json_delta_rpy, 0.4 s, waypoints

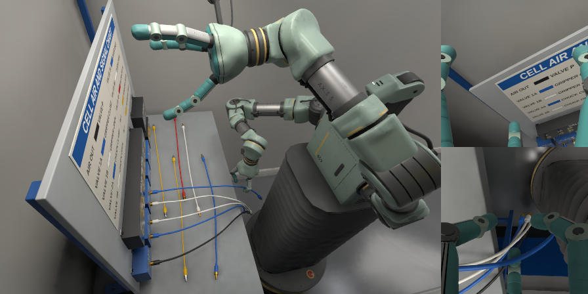R 357 -114 879, 5 5 -100, -85 53 -2, 50, tips 0 -32 147, 27 16 147, -31 18 146. L 655 41 1536, 98 0 -17, 0 -100 0, 142, tips 0 82 147, 71 -41 147, -71 -41 147. Base. Camera 639 403 1732, -19 -65 -74, -98 20 8

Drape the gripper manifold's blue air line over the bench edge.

{"right": {"position": {"x": -0.4, "y": 5.8, "z": -25.5}, "rotation": {"roll": 6.1, "pitch": 0.0, "yaw": 0.0}, "grip": 0.41, "thumb": {"thumb_x": 0.0, "thumb_y": -1.9, "thumb_z": -0.1}, "index": {"index_x": 2.1, "index_y": 1.4, "index_z": 0.2}, "middle": {"middle_x": -6.6, "middle_y": 4.5, "middle_z": -0.6}}, "left": {"position": {"x": 0.0, "y": 0.3, "z": 0.0}, "rotation": {"roll": 0.0, "pitch": 0.4, "yaw": 0.0}}, "base": {"forward": 0.2, "left": 0.4, "turn_left": 0.0}}
